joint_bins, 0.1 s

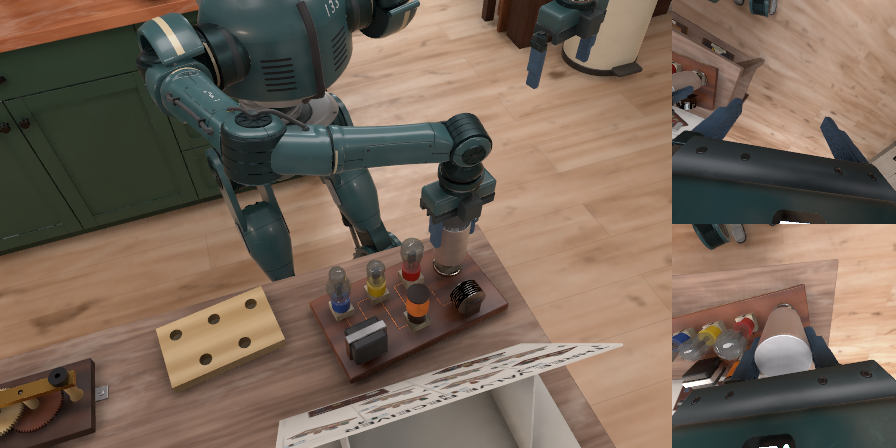R joints 99 2 -104 73 -78 81 -102, 482 48 121, -1 -1 -100, 15 99 -1, 56. L joints 120 64 -96 103 -72 107 -139, 412 328 294, 0 0 -100, 0 100 0, 110. Torso joints 380. Base. Camera 922 -418 884, -57 31 -76, 55 83 -7

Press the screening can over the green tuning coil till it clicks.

127 128 127 128 127 127 128 107 128 128 128 128 128 128 128 255 128 128 128 128
